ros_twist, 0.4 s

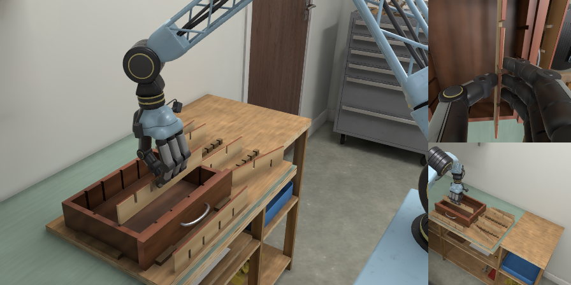R 693 50 151, -10 -4 -99, -99 -4 11, 0, tips 0 -14 175, 30 10 178, 0 10 178, -30 10 178. Base. Camera 60 725 700, 52 -73 -45, -81 -59 1

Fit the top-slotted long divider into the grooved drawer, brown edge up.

twist: {linear: {x: 0.000, y: 0.003, z: -0.039}, angular: {x: 0.05, y: 0.00, z: 0.00}}
gripper: {position: 0.000}
thumb: {thumb_x: 0.000, thumb_y: 0.000, thumb_z: 0.000}
index: {index_x: 0.000, index_y: 0.000, index_z: 0.000}
middle: {middle_x: 0.000, middle_y: 0.000, middle_z: 0.000}
ring: {ring_x: 0.000, ring_y: 0.000, ring_z: 0.000}
cmd_vel: {linear: {x: 0.000, y: 0.000}, angular: {z: 0.000}}
